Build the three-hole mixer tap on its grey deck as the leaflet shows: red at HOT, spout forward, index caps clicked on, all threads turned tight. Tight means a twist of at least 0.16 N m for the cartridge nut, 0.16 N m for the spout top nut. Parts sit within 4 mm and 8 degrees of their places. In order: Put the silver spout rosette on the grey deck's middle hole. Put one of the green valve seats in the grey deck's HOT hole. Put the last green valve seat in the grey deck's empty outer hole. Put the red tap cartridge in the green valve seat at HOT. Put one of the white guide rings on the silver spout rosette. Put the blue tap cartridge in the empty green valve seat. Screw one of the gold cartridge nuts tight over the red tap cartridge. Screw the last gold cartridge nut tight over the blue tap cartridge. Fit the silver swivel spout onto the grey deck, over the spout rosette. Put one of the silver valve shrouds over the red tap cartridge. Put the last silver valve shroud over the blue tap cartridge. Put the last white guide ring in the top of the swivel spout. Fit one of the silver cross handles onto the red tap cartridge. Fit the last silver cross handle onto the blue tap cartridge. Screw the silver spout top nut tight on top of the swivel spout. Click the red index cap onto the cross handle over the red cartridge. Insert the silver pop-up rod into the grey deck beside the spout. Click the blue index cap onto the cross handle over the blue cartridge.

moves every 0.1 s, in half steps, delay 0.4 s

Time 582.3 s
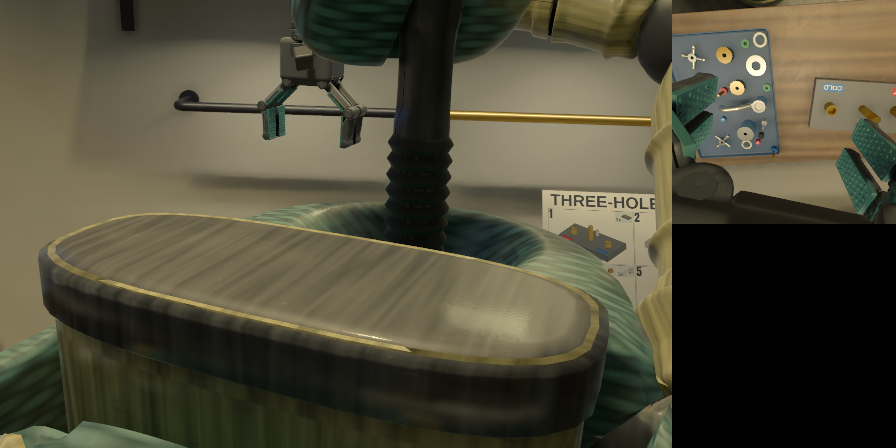C518 R493548495500600500409500542112e601508446

hold
B500500497
B500500490
B500500479
B500500469
B500500459
R502500499 B500500450
B500500443
B500500436
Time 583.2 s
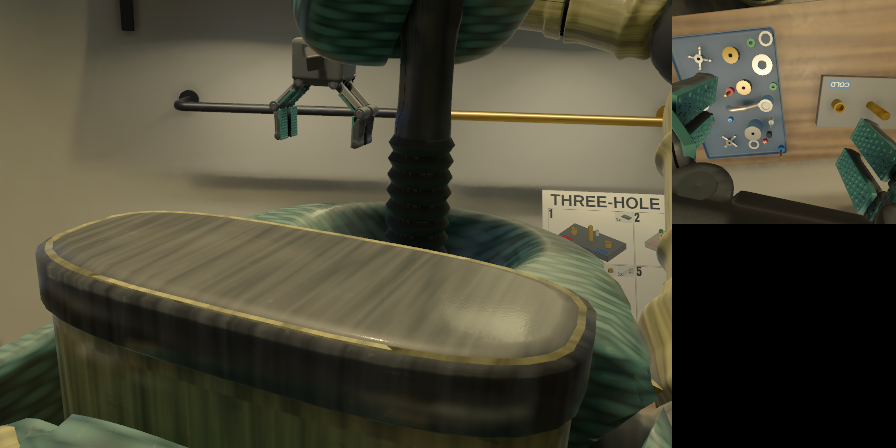C518 R499549495500600500411500546112e604508443

R502498500 B500500431
B500500425
B500500422
R500500498 B500500420
B500500420
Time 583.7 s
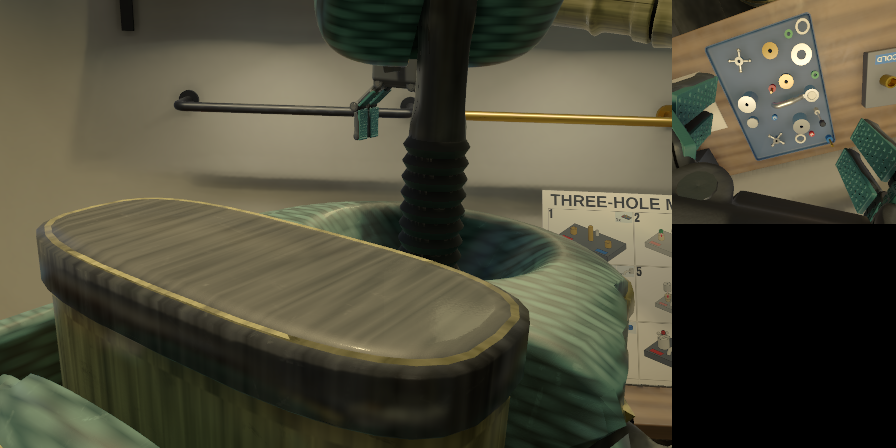C518 R530549494500600500422500563112e620508423

B500500421
B500500424
B500500428
B500500433
B500500439
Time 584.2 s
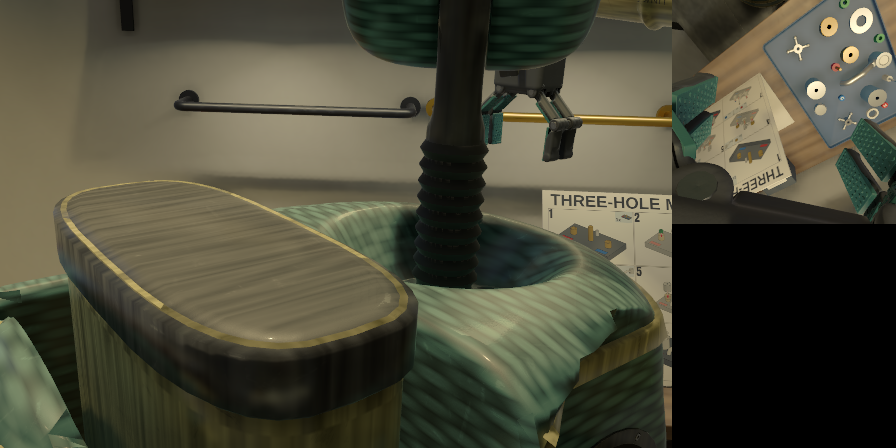C518 R572549482500600500445500583112e637508387

B500500446
R498500501 B500500455
B500500464
B500500474
R499500503 B500500484
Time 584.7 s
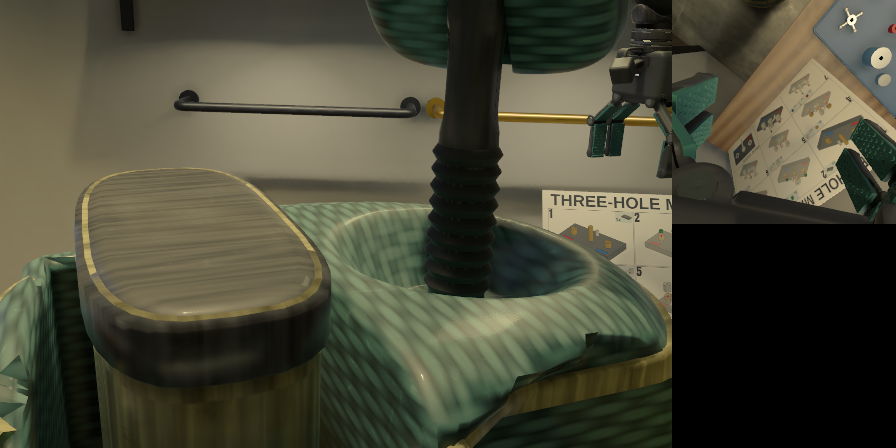C518 R603549462500600500467500595112e642508353

R498500504 B499500494
B494500499
B484500501
B473500501
B464500500
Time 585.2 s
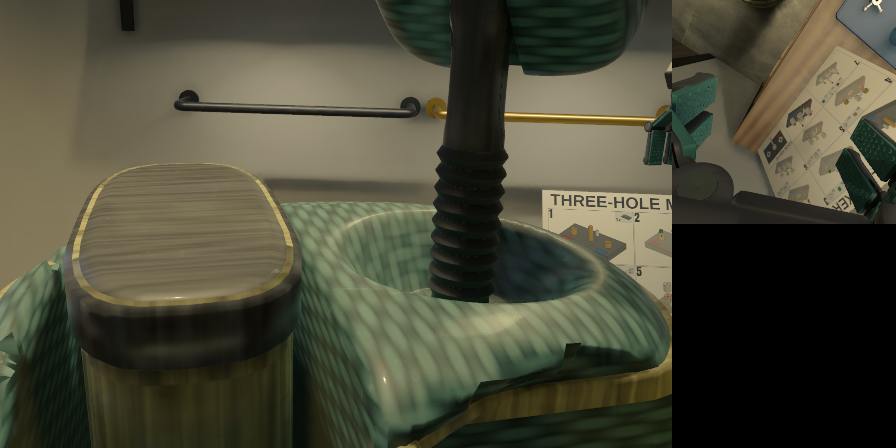C518 R614549452500600500478500597112e641508337

B455500500
B447500500
B441500500
B437500499
B434500499
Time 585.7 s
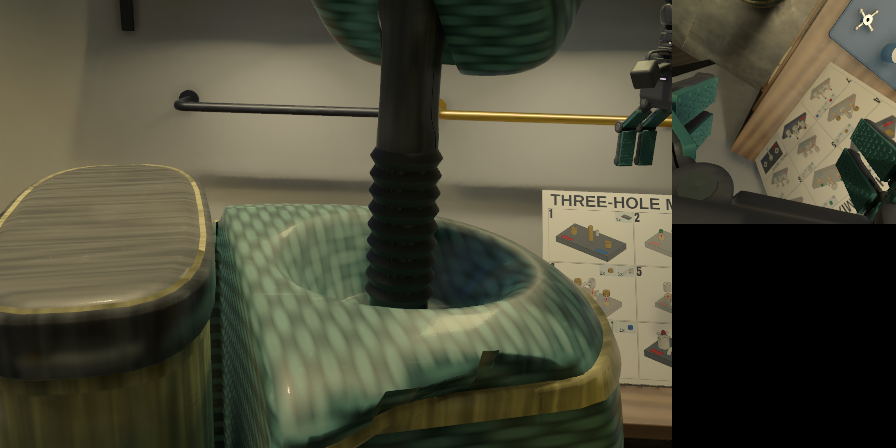C518 R601549449500600500478500597112e630508334

B433500499
B434500500
B436500500
B441500500
B448500499
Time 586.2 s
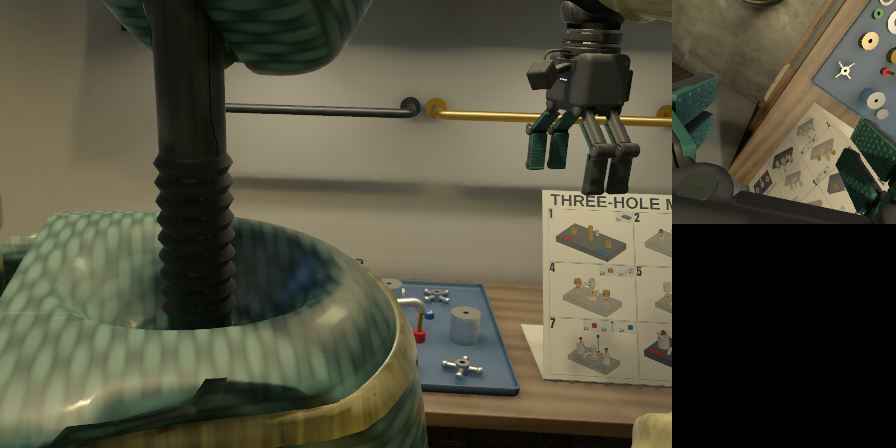C518 R568549441500600500478500597112e599508327

B456500499
B465500500
B475500500
B485500500
B494500501
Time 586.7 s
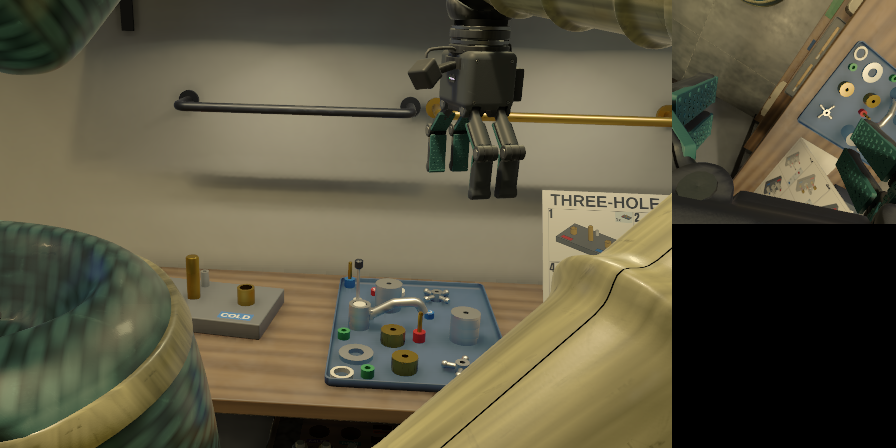C518 R537548434500600500478500598112e567508319

B500500507
B501500516
B500500527
R495498503 B500500536
B501500544
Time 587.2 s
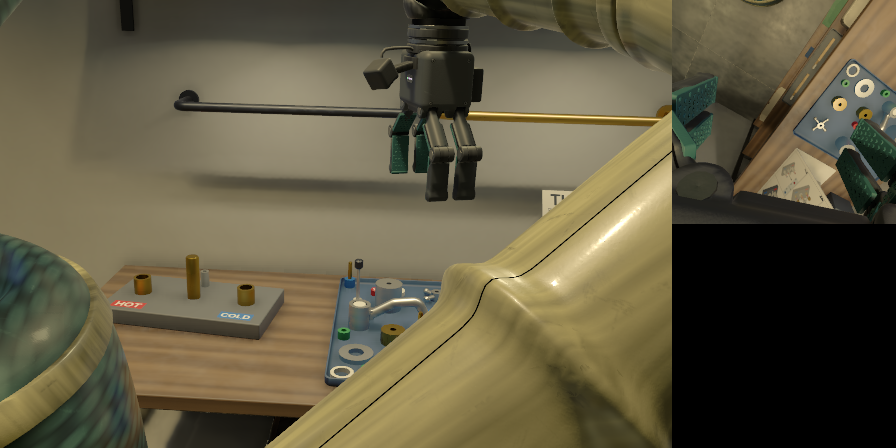C518 R528548432500600500478500597112e555508316

B501500552
B500500559
B500500566
R496500500 B500500571
B500500576
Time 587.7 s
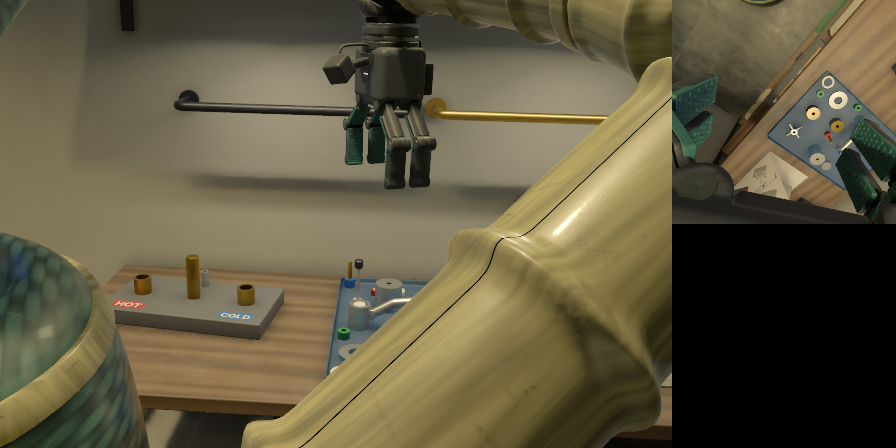C518 R514548445500600500465500594112e556508331

B500500579
B500500580
B500500580
R500500500 B500500580
B500500578
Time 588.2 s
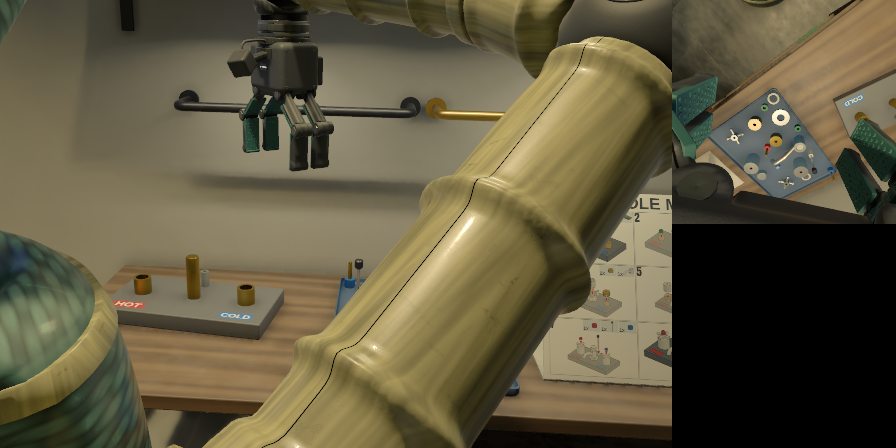C518 R481549464500600500442500581112e551508364

B500500576
B500500571
B500500566
B500500560
B500500553
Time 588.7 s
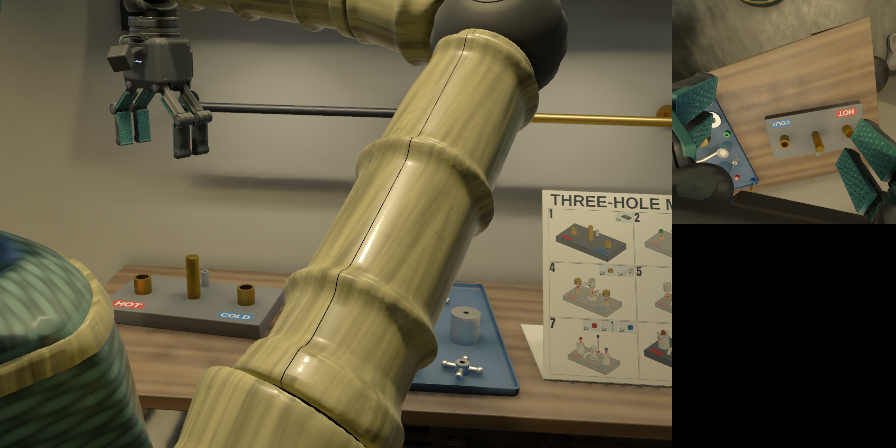C518 R438549475500600500420500560112e535508401

B500500545
R503498499 B500500537
B500500527
B500500517
R504500502 B500500508
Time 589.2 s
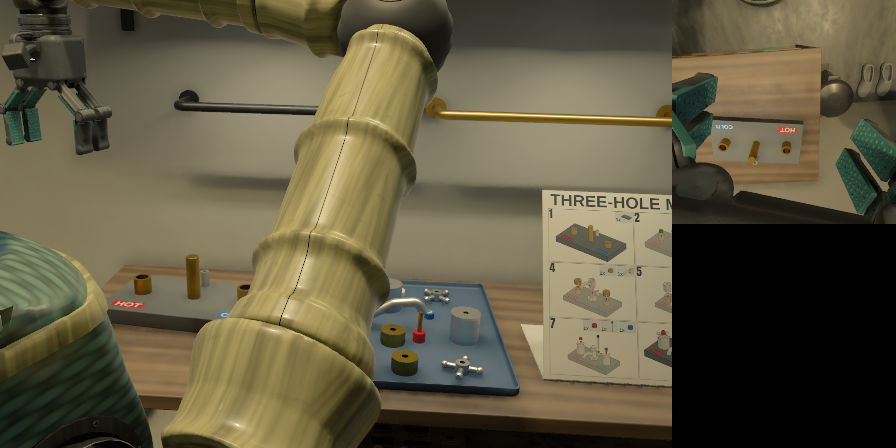C518 R405549474500600500409500541112e515508425

hold
hold
hold
hold
E495499
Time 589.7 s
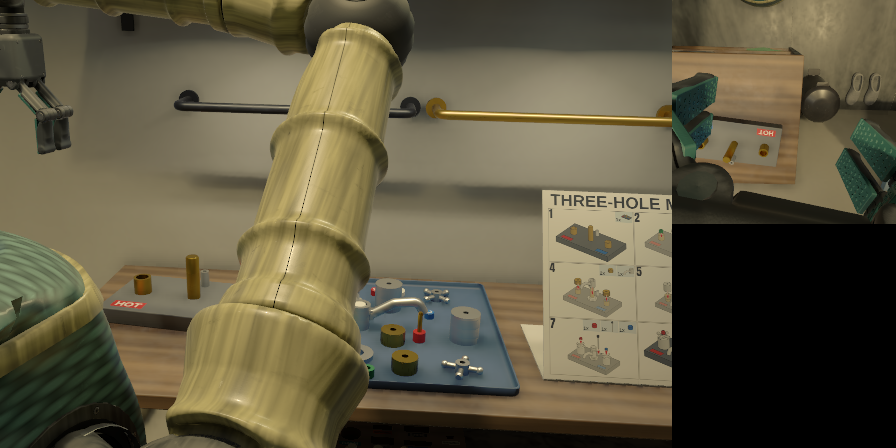C518 R395548473500600500406500534112e507508433

E474496
E442491
E409487
E386484
E380483
E393484
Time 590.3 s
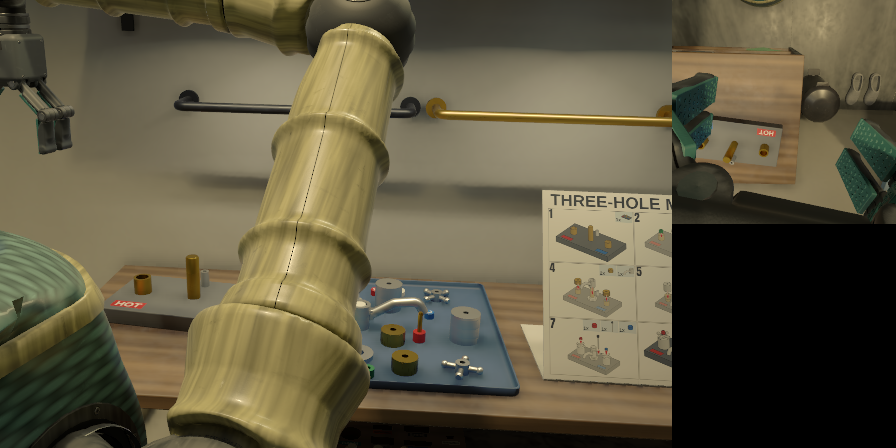C518 R395548473500600500406500534112e507508433

E424489
hold
hold
hold
hold
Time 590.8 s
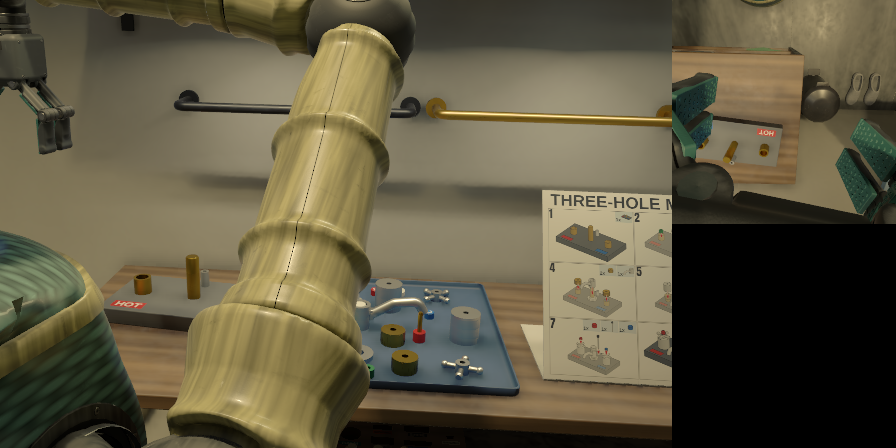C518 R395548473500600500406500534112e507508433

hold
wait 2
R511506501500502500500
R525514504500506500496
R549526509500512500500
R569538511500518500493
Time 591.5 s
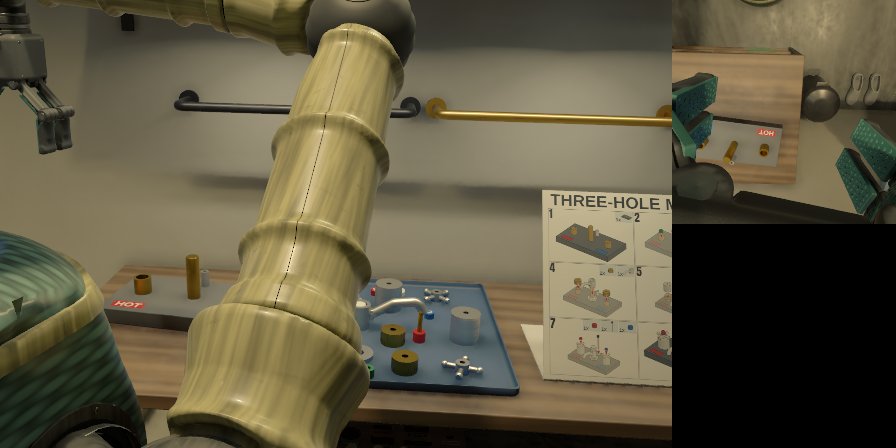C518 R395548473500600500406500534112e507508433

R582546513500522500500
R589550513500522500496
R591552514500522500500
R593552513500524500497
R595550515499524498500
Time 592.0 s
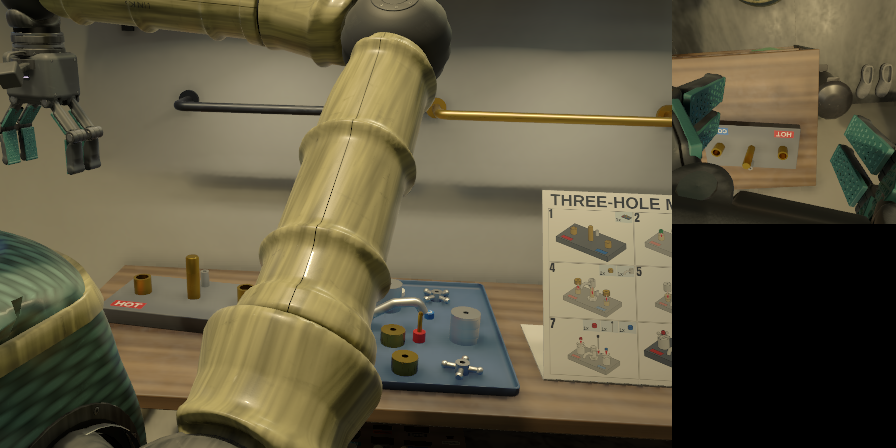C518 R407556475500600500410500544104e516510432

R591550514499524498496
R592554516500524500500
R592552516500524500496
R593552513500524500500
R593552513499524498496
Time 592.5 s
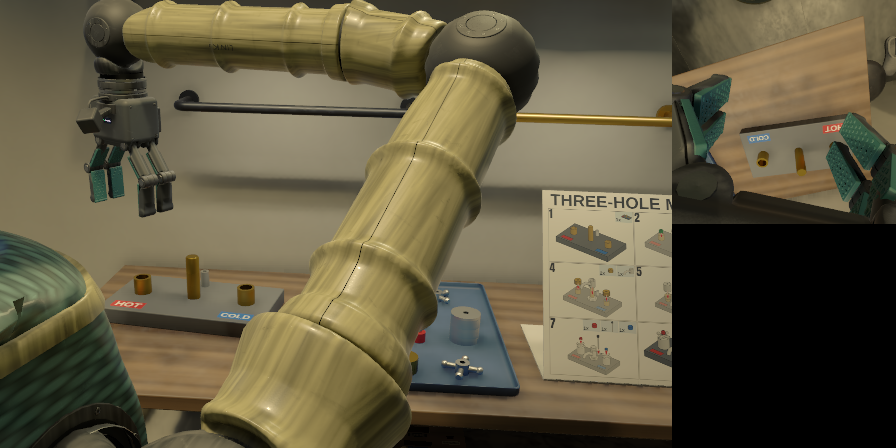C518 R432570479500600500422500563094e538516427

R591552514499522498500
R592552516500522500496
R593552513500524500500
R593550513500524500497
R592552516500524500500
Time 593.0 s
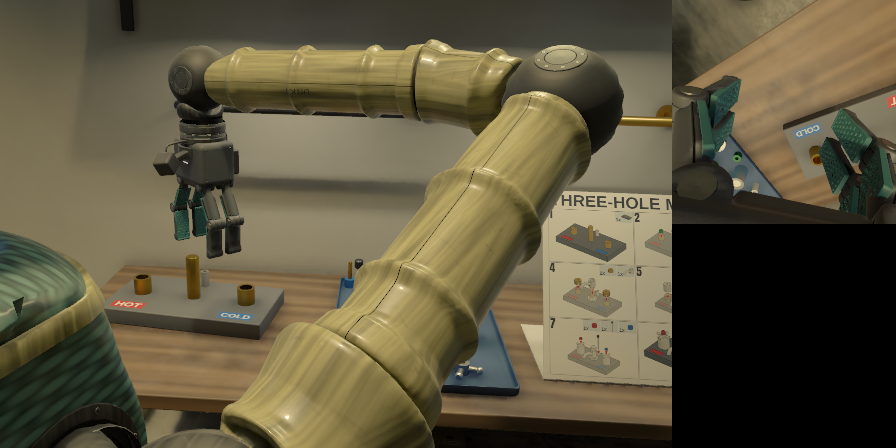C518 R458585482500600500438500579084e557524419

R590552517499524498496
R591550514499524498500
R591550514502524499496e544536467
R591552514502522499500
R591552514500522500497
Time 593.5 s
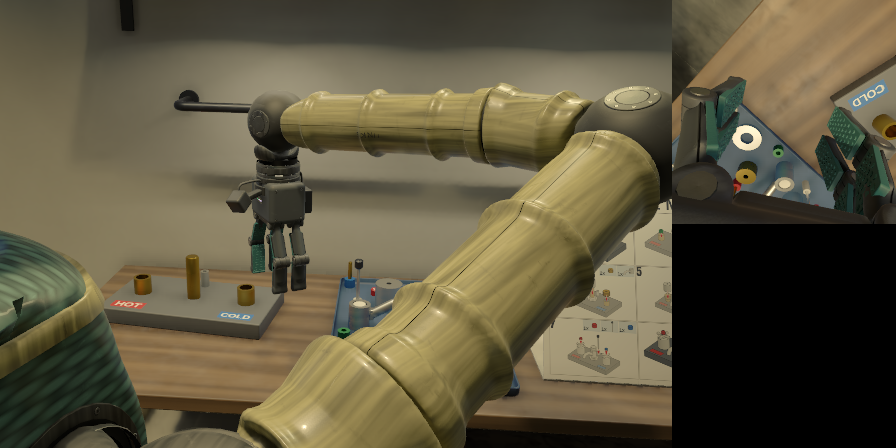C518 R483599487499600500457500590074e573533409

R582550513499522498500
R569548511499518498500
R542540507502510499500
R516530503502504499500
R502514499
